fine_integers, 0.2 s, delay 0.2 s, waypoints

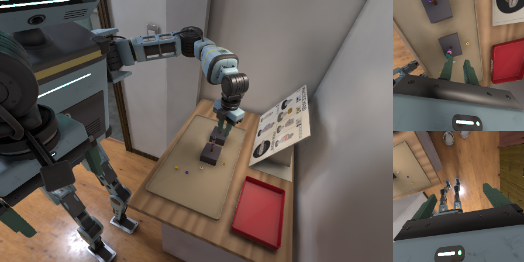R 416 -221 402, 0 0 -100, 0 -100 0, 110. L 517 318 186, 0 -1 -100, 92 -38 0, 25. Base. Camera 655 -287 710, -29 69 -66, 88 46 9
41556,-22069,40223,-31401,4,-41,11000,51693,31771,18560,26063,17447,-26,2546,0,0,0

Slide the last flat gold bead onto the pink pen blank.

41627,-22087,40242,-31415,-5,-4,11000,56410,31002,15001,28386,13285,31,2546,26,2,2
